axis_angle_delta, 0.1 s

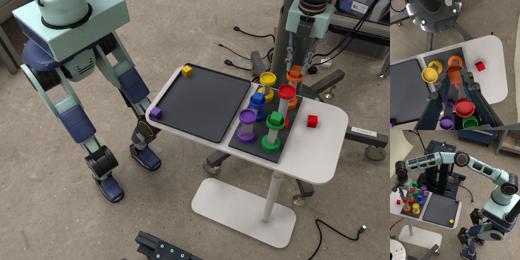R 606 357 872, 0 0 -100, 95 32 0, 26. Base. Camera 933 -329 1519, -46 40 -79, 71 70 -6

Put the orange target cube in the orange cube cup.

position: 0.0 0.0 -0.1; gripper: 3.9
base: 0.0 0.0 0.0
